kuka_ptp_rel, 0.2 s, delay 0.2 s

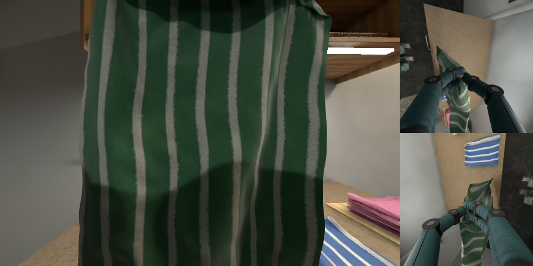R joints 131 69 -63 110 109 -105 -106, 369 -146 1330, 50 -1 -87, -87 0 -50, 0, tips 0 -9 145, 12 2 146, -12 5 146. L joints 134 69 -65 107 -70 104 72, 367 145 1346, 51 0 -86, 86 -1 51, 0, tips 0 -1 144, 12 -10 148, -12 -16 145. Torso joints 487. Base. Head 0 0. Camera 198 0 1118, 100 0 0, 0 -100 0

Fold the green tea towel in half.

R: PTP_REL {A1 -0.10, A2 0.05, A3 -0.92, A4 -0.05, A5 5.46, A6 -0.71, A7 1.01}
L: PTP_REL {A1 -0.01, A2 -0.23, A3 -0.68, A4 -0.59, A5 5.50, A6 1.37, A7 1.00}
